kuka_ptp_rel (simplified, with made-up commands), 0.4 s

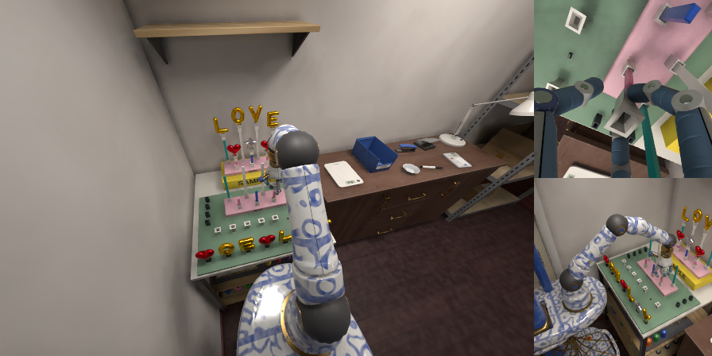R joints 1 41 -7 86 5 55 -9, 578 -50 158, -4 0 -100, 100 0 -4, 25, tips 0 -31 147, 14 5 142, -15 4 142. Torso joints 587. Base. Head -14 45. Camera 19 132 814, 68 -17 -71, -24 -97 0

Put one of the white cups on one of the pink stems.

PTP_REL {A1 -0.15, A2 0.57, A3 0.05, A4 -0.80, A5 0.01, A6 0.23, A7 0.25}
GRIP(10.3)
